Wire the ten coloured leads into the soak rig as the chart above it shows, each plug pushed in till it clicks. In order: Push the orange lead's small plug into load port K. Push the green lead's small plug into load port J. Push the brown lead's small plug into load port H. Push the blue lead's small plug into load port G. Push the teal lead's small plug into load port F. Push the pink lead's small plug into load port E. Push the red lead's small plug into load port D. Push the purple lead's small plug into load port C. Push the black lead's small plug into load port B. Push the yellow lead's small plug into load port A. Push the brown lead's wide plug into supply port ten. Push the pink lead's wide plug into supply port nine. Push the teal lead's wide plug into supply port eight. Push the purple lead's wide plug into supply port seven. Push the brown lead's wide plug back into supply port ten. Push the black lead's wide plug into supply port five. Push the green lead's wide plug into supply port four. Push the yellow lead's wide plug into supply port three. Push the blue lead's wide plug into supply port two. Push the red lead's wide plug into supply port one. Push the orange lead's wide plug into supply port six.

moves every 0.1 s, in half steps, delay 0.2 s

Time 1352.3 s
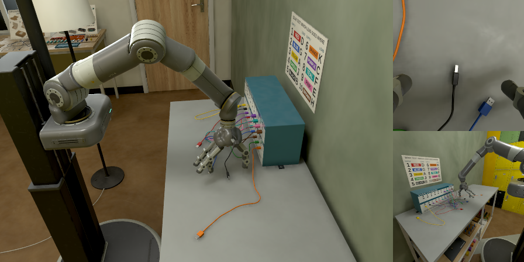C534 R523709493498598479402493479118t500425676i530624657m500567678r470624657e463572475

Rt500508500m500488500
Rt500509500m500488500
Rt500510500m500488500
Rt500510500m500488500
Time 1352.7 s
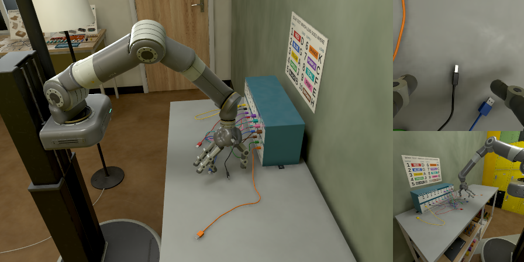C534 R523709493498598479402493479096t500433676i530624657m500552678r470624657e463572475

Rt500510500m500488500
Rt500510500m500488500
Rt500509500m500488500
Rt500511500m500488500
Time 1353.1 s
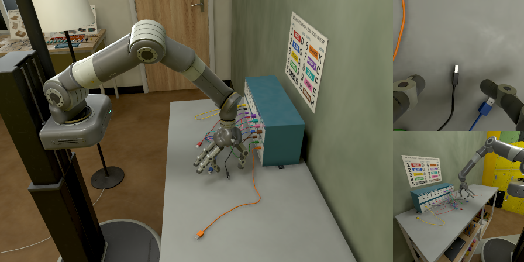C534 R523709493498598479402493479071t500444676i530624657m500538678r470624657e463572475

Rt500512500m500495500
Rt500512500m500495500
Rt500512500m500497500
Rt500512500m500497500
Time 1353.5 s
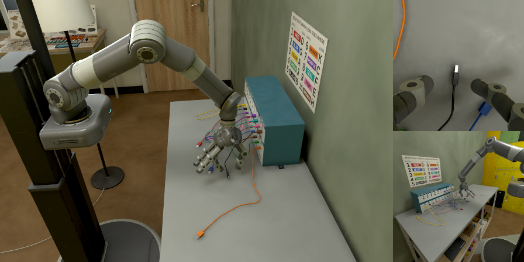C534 R523709493498598479402493479047t500456676i530624657m500527678r470624657e463572475

Rt500513500
Rt500503499i500500501m500494499r500500501
Rt500509497i500496504m500484495r500497503
Rt500502500i500500501m500498500r500500501
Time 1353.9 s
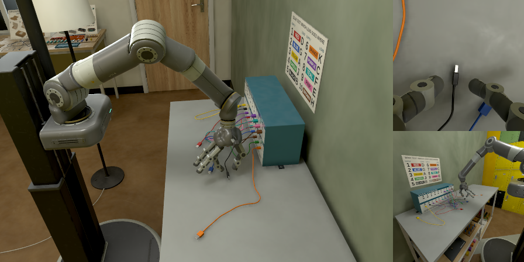C534 R523709493498598479402493479030t500470676i530624657m500524678r470624657e463572475

Rt500509498i500496503m500493497r500496503
Rt500501501i500502498m500509502r500501499
Ri500503497m500508502r500502498
Ri500505496r500505496
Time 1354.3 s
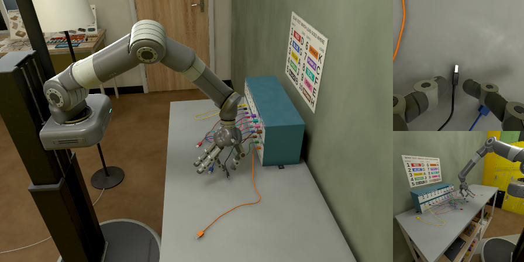C534 R523709493498598479402493479016t500475675i530620661m500515675r470621661e463572475

Ri500505496r500505496
Ri500503497
hold
Ri500502498
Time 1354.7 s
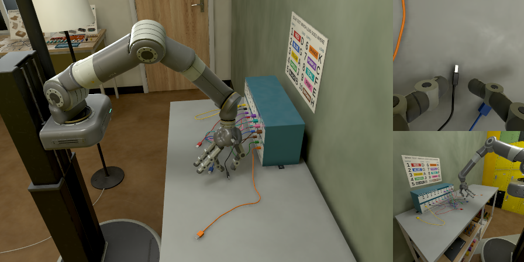C534 R523709493498598479402493479025t500474675i530624658m500523678r470624658e463572475

hold
hold
R501506504485502497500t500501500i500502498m500497499r500501499
R500512508471502496500t500506498i500499500m500491497r500499501
R499516515464500495500t500502500i500502498m500496499r500501499
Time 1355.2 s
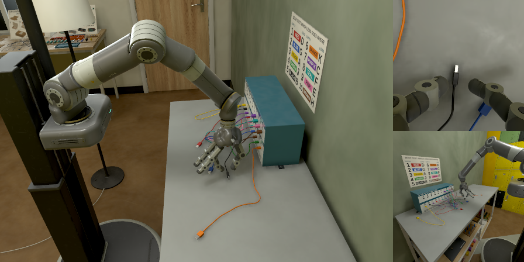C534 R523709493498597477402493480026t500474676i530623659m500523678r470623658e463572475

R500516510462500494500t500506498i500500499m500491497r500499501
R500514508462500494500t500500501i500505495m500501501r500502498
R500514510464500495500t500498501i500505496m500505502r500503497e517538580
R501520506477500497500i500509492
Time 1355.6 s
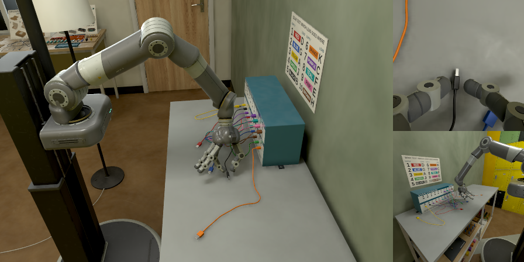C534 R523713495501588453402492482013t500479674i530619662m500515675r470622660e467575493

R500528500t500498501i500505496
R500524498i500503497r500504496
R498516500
R500508502
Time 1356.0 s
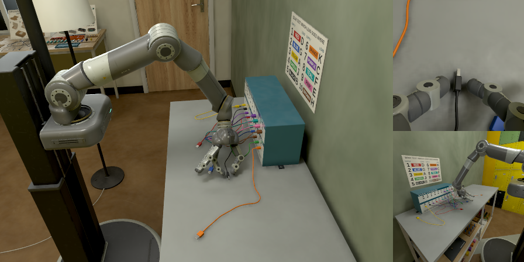C534 R523717495502581441402491483022t500476676i530624658m500521678r470622660e470582504

hold
hold
hold
R496504501t500497501
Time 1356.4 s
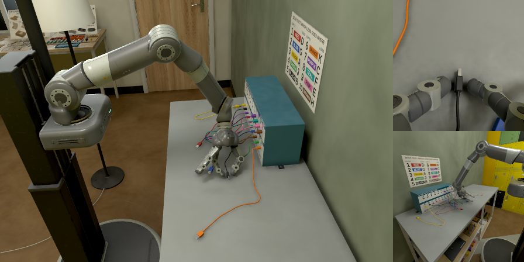C534 R523718495503581441402492483020t500478675i530625657m500522678r470622659e471583505

R496502501t500502501m500496500r500503497
Rt500504500
Rm500495500
Rt500505500m500495500r500503497
Rt500504500m500495500
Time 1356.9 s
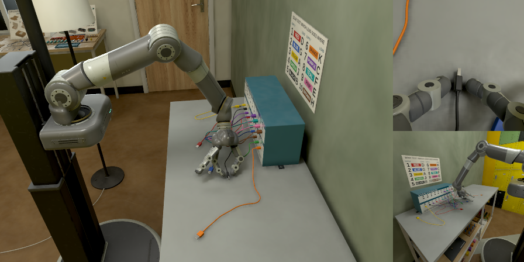C534 R523718495503581441402492483017t500478676i530625657m500519678r470621660e471583505

Rt500504500m500495500
Rt500504500m500495500
R500502500t500501500m500499500
Rt500503499i500498502m500495498r500503497
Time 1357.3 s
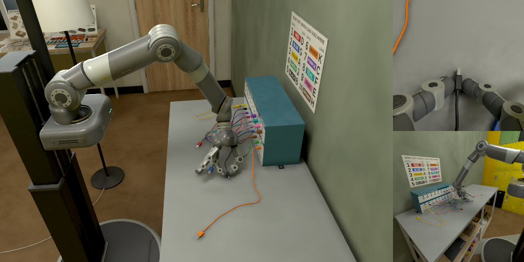C534 R523718496503581441402492483008t500483676i530625657m500514678r470621661e471583505

Rt500505498i500493506m500491496r500499500
Rt500507497i500493506m500488495r500495504
Ri500492506m500489495r500494505
Rt500507497i500492506m500489495r500495504
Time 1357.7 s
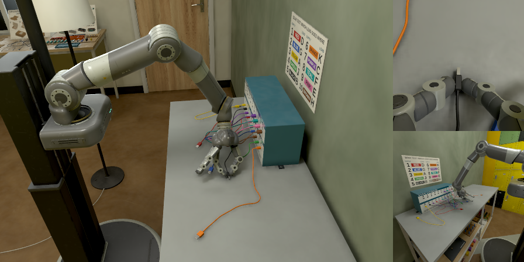C534 R523718496503581441402491483006t500484676i530622659m500513678r470619662e471583505

R498502500500500500500i500492506r500496502
Ri500492505r500497502
Ri500492505r500497502
Ri500492505r500494503
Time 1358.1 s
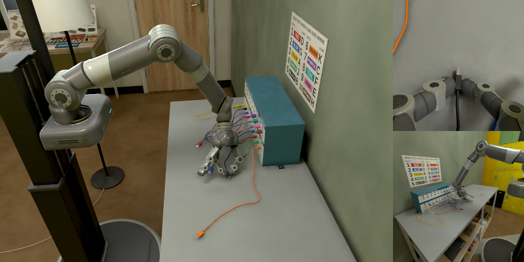C534 R523718496503581441402492483004t500484675i530613667m500512678r470610669e471583505

R500500498i500492505r500496503
R500496498i500493504r500497502
R500488500t500506498m500491496r500497502
R500478500t500503499m500494498r500502498
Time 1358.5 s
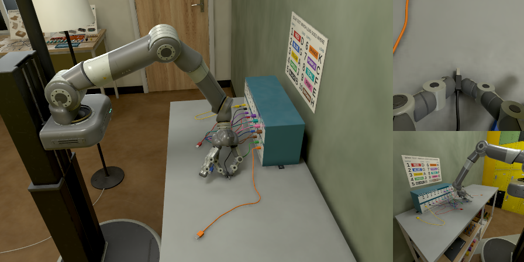C534 R523718496503581441402492483004t500484675i530603673m500512678r470605672e471583505

R500470500i500501499m500495498r500508494
R496460499i500504497r500512492
R494456499i500506496m500495498r500512492
R496472501i500506497
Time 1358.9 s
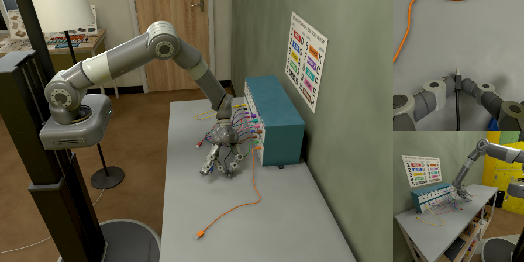C534 R523714495503581441402492483005t500484675i530599675m500513678r470602674e469580504

hold
Ri500502499
Ri500501499r500504497
hold
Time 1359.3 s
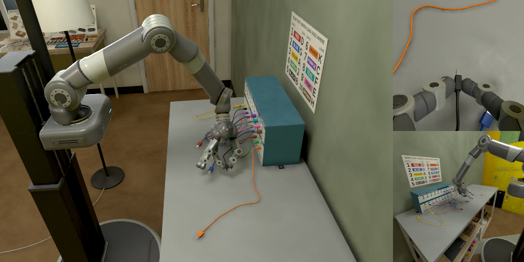C534 R522708495503581441402492483005t500484675i530606671m500513678r470611669e467575504

R500490498t500503499
R498468498500496500500
R498444498500494500500
R496426499500492500500
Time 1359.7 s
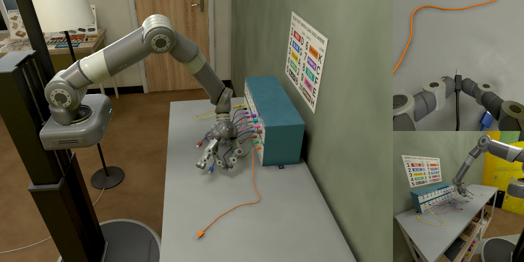C534 R522707495503581441402491483005t500484675i530606670m500513678r470612668e467574504

R498414500498486500500e462438486
R500404508496480501500e456436487
R504402520496476501500t500504499i500499501m500493498r500502499
R508408529496470501500t500505498i500496502m500492497r500500499
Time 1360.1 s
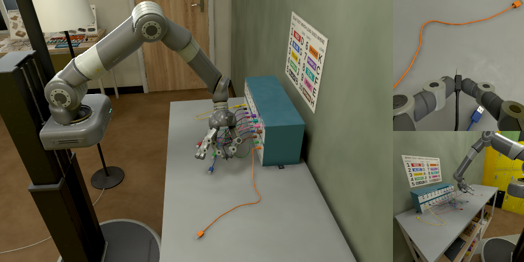C534 R522692495508581441403492475005t500484676i530607670m500513678r470612668e460562501

R511420541494466501500t500506498i500493504m500491496r500498501
R511434553494464501500t500507498i500492504m500490496r500495503
R508450566494464501500t500508497i500493504m500489495r500492505
R508462574494464501500r500492505
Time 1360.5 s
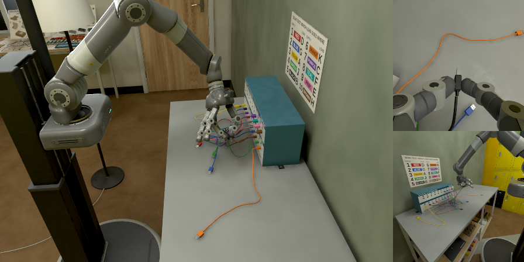C534 R524671502521579442412490454005t500484676i530603672m500512678r470611668e449549501

R507470580494464501500i500497502r500493504
R504478587494464501500i500498501m500489496r500495503e494496518
R503484589490466502500e503504524
R504490585484470503500e510514537
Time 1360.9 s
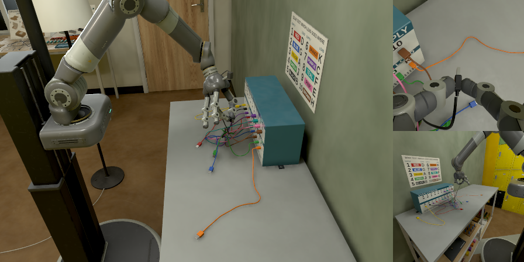C534 R526662518536577447428487432004t500484676i530597676m500512678r470603673e444545505

R506496583478472505500e516524548
R504502577475476505500e520532555
R505504569471480506500e521538559
R503504561469482507500e520542563
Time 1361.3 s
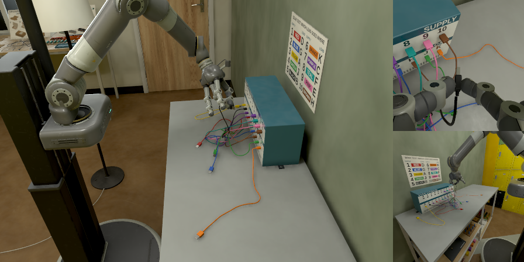C534 R527659537546572448447476419004t500484676i530595676m500512678r470600675e446548513

R504506554468484505500e518544564
R503508551468486505500
R502510547466486505500
R502512547464486506500
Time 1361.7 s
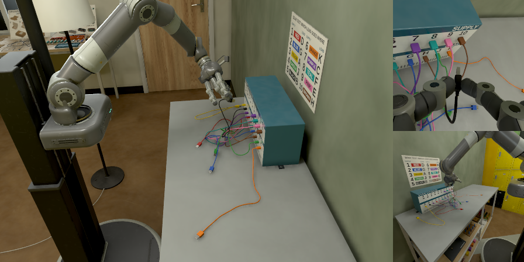C534 R528660551551561440461454420004t500484676i530595676m500512678r470600675e451557527

R503512542464486506500
R505514540466486505500
R506514536466488505500
R505516532466488505500
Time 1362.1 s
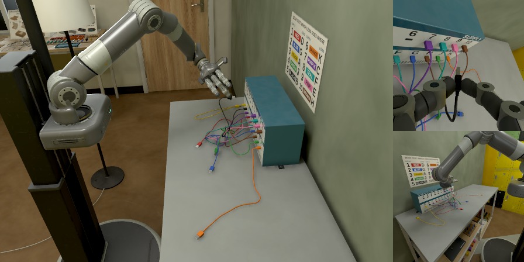C534 R529662561555547431472432432004t500484676i530595676m500512678r470600675e453569541

R504518530466486505500
R505520525466486505500e501556535
R507522523466486505500
R508526517466486505500
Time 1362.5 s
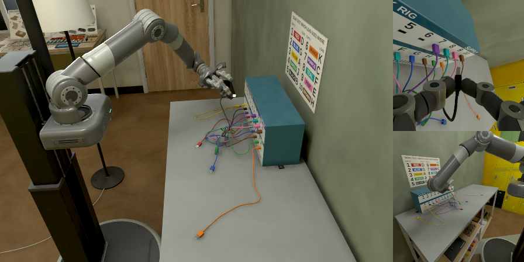C534 R530665569560530426481416450004t500484676i530595676m500512678r470600675e452582552

R507528515466486505500
R510528510466486505500
R514532507466486505500
R521538504466486505500
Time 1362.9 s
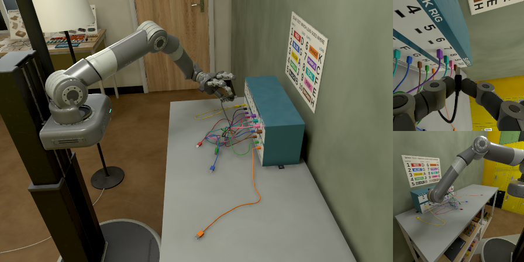C534 R532670573566514426489405472004t500484676i530595676m500512678r470600675e452594559

R528542504468486505500
R533544503473488506500e513568495
R535542501478490505500
R532534497486492503500
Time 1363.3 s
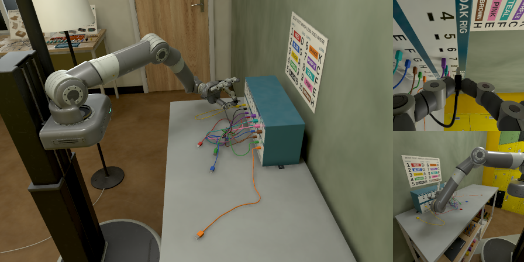C534 R537678575573498432495400497004t500484676i530595676m500512678r470600675e453608562

R522522497492494502500
hold
R502502500t500506497i500499500m500491496
Rt500504499i500500499m500494498
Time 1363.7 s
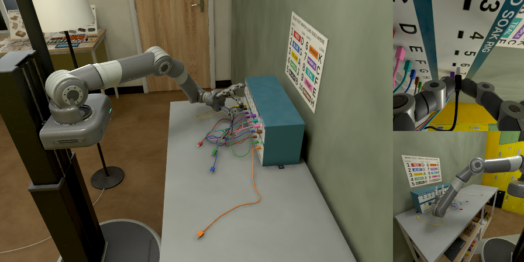C534 R543685575576492436497401510004t500484676i530595676m500512678r470600675e455620561

Rt500503499i500505497m500496498r500503498
Ri500509496m500494498r500504497
R510500500500504500500t500505498i500507497m500493497
R522500499500508500500i500502499r500499500
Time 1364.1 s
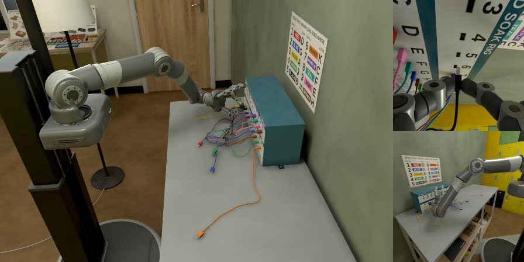C534 R544686575577492436497401510005t500484676i530595675m500513678r470600674e455620560

R527500500502510500500i500498501m500492497r500497502
R521500502502508500500i500497501r500496502
R513500501t500506498i500497501
R508500500t500505498i500497502r500497501
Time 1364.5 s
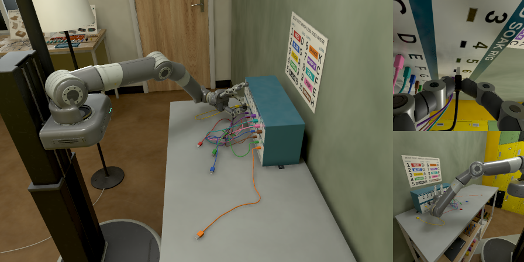C534 R548686575573492432498400509005t500484676i530601673m500512678r470601673e454626561

R506498499
Ri500499501
hold
hold
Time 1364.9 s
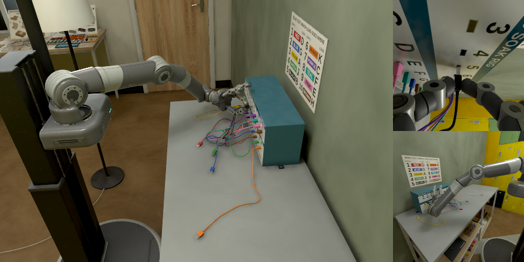C534 R550686575572492431498400509005t500484676i530598675m500512678r470597675e454629561

R500500500500502500500
R502500502502502502500
hold
R504498499
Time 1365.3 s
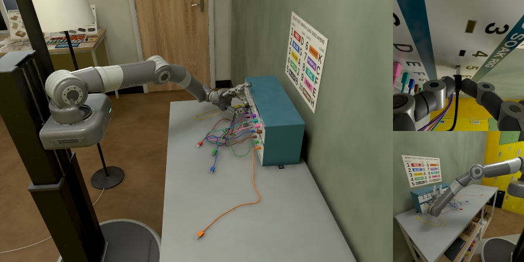C534 R550685575572492431498400509005t500484676i530597675m500512678r470597675e454630561

hold
hold
hold
R500500500
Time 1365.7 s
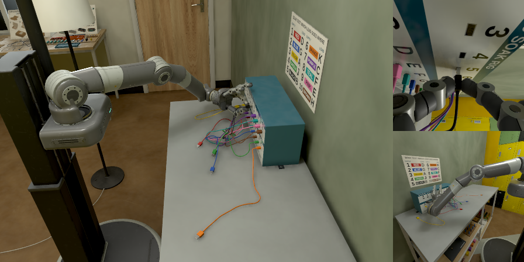C534 R551685575572493431499400508005t500484676i530597675m500512678r470597675e454630561

hold
hold
Rt500506498i500499500m500491497r500499500
R502500500t500507497m500490496r500499501
R504500501i500498501r500498501
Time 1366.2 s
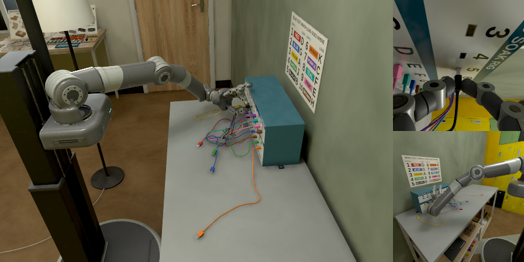C534 R551686575572493431499400508005t500484676i530597675m500512678r470597675e454630561

hold
R504500499
R506500499
Rm500489496
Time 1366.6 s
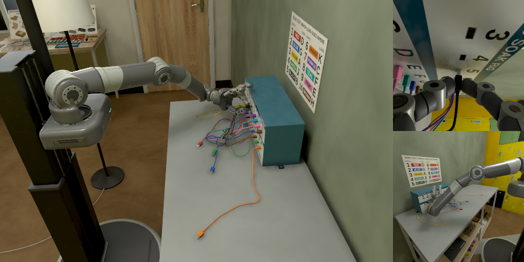C534 R551686576572493431499400508004t500484675i530595676m500512678r470595676e453631561

Rt500509497m500487495
Rt500510496m500484493
Rt500512495m500482492
Rt500513494m500479490
Rt500514494m500478490
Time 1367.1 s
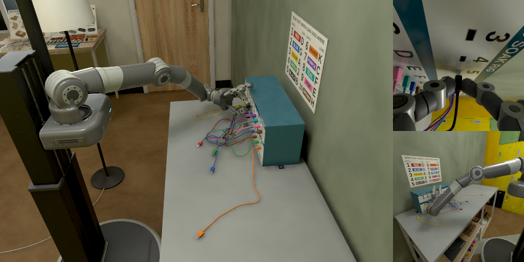C534 R551686576572493431499400508004t500485675i530595676m500512678r470595676e453631561

Rt500515493m500476488
R503498497t500516493
R505498497m500475488
R507498496
R509498496
R511498496
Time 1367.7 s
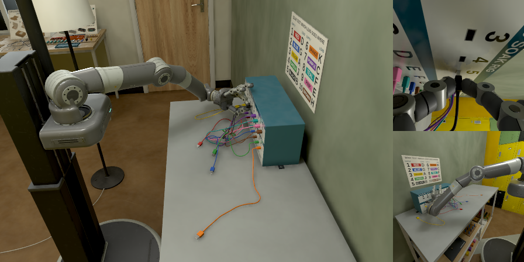C534 R552685575572493431499400508003t500485675i530595676m500512677r470595676e454631561

hold
R507498496
hold
hold
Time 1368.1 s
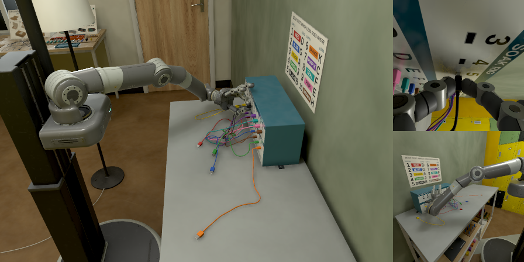C534 R552685575572493431499400508003t500485675i530595676m500512677r470595676e453632560

Rt500518491m500471485
R509498494t500521490m500467482
Rt500522489m500466481
R511498496
R513498495
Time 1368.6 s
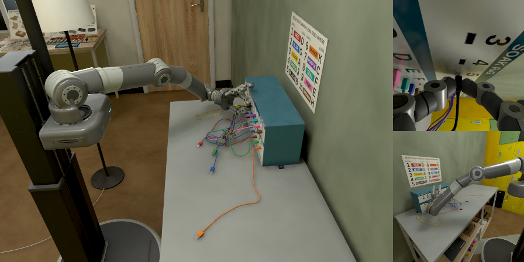C534 R552685575572493431499400508002t500486675i530595676m500512677r470595676e453632560

R515498493
R515498493
R515498493
R515498493
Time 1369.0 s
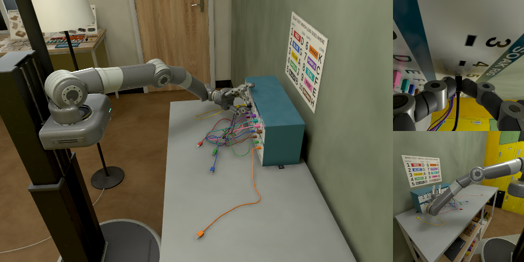C534 R553685575572493431499400508002t500486674i530595676m500512677r470595676e453633560

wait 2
R511498494
R507498496
R504500499
R502500500t500516493m500473487
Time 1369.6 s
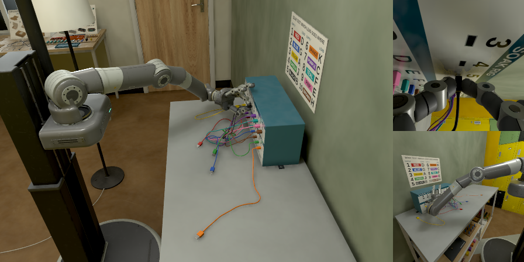C534 R553685575572493431499400508002t500486674i530595676m500512677r470595676e453633560

Rt500506498m500490496
Rt500499500m500501500
Rt500498500m500502500
R503500497t500497500m500502500
